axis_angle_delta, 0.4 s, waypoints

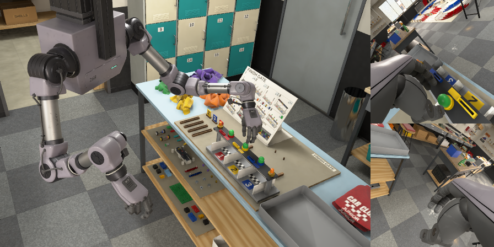R 481 -330 324, 0 0 -100, 100 0 0, 43, tips 15 18 124, 23 76 125, 5 76 125, -11 40 65, -27 38 59. L 578 375 210, 2 -4 -100, -71 70 -4, 41, tips 15 -19 125, 23 -75 126, 5 -74 126, -11 -40 66, -27 -38 59. Base. Camera 979 -952 1203, -40 72 -57, 86 51 4

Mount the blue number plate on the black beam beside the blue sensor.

right position: 0.0 0.0 0.0; gripper: 4.2; thumb: 0.0 0.0 0.0; index: 0.0 0.1 0.0; middle: 0.0 0.0 0.0; ring: 0.0 0.0 0.0; little: 0.0 0.0 0.0
left position: -0.6 0.5 1.1; rotation: -0.09 0.06 0.99 1.0; gripper: 3.5; thumb: 0.0 -0.4 0.0; index: 0.0 0.4 0.0; middle: 0.0 0.4 0.0; ring: 0.0 0.0 0.0; little: 0.0 0.0 0.0
